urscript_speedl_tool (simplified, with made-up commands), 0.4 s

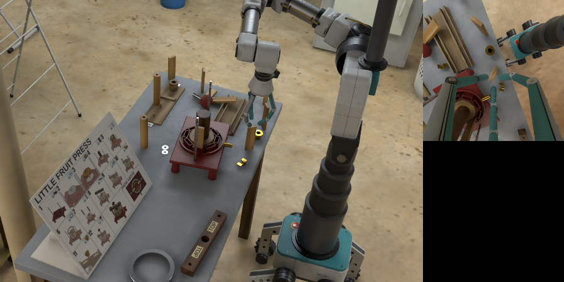R 237 1239 1533, -3 100 7, 32 7 -94, 28, tips 0 -21 199, 17 10 199, -17 10 200. Base. Camera 1378, 5 66 75, 100 -7 0

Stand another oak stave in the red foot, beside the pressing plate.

speedl(in_tool([0.001, 0.003, 0.052, 0.00, 0.00, -0.07]), a=5)
rq_move(222)
set_thumb([0.000, 0.009, 0.000])
set_index([-0.008, -0.005, 0.000])
set_middle([0.010, -0.005, 0.000])
set_base([0.000, 0.000, 0.000])
